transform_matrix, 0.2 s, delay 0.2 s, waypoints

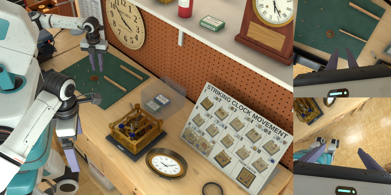R 301 -265 411, 0 0 -100, 0 -100 0, 128. L 325 448 145, 0 -1 -100, 96 -29 0, 29. Base. Camera 465 -866 1199, 6 71 -70, 100 -10 -1
right matrix: 1.000 -0.001 0.000 0.301 -0.001 -1.000 0.003 -0.265 0.000 -0.003 -1.000 0.411; gripper: 0.128
left matrix: 0.293 0.956 0.001 0.325 0.956 -0.293 -0.006 0.448 -0.005 0.003 -1.000 0.145; gripper: 0.029
base: 0.000 0.000 0.000

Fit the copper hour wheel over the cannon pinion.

right matrix: 1.000 -0.001 0.000 0.301 -0.001 -1.000 0.001 -0.265 0.000 -0.001 -1.000 0.411
left matrix: 0.297 0.955 0.000 0.307 0.955 -0.297 0.002 0.497 0.002 -0.001 -1.000 0.119
